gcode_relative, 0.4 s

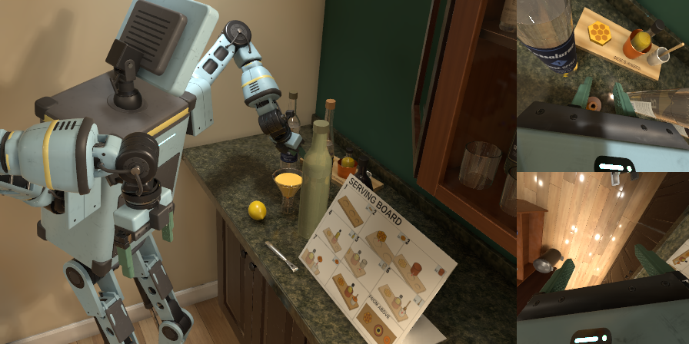R 366 -338 1241, 0 0 -100, 0 100 0, 110. L 293 580 995, 27 57 -78, 95 -30 11, 39. Base. Camera 895 -930 1891, -39 76 -52, 89 46 2

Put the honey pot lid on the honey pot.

T2 G91 G1 X3.0 Y-4.1 Z-26.6 A1.2 B-0.9 C-16.2 S44.7
